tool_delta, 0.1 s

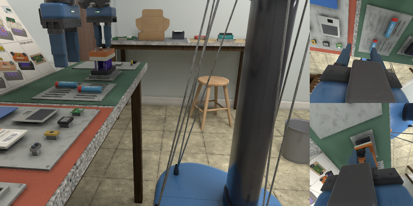R -187 89 871, 1 100 0, 97 -1 -24, 24. L -209 95 559, 0 100 0, 9 0 100, 58. Base. Camera 1001, 0 35 94, 100 0 0

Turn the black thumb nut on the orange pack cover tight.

R500500499501499559515 L500500500
